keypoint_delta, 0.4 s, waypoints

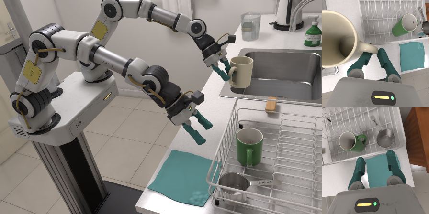R 41 483 578, 57 78 -26, -41 0 -91, 50. L 162 473 850, 44 78 -44, -70 0 -71, 8. Camera 690, -9 55 83, 99 15 0

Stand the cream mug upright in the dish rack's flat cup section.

R500500500 L502488398529499526512499518
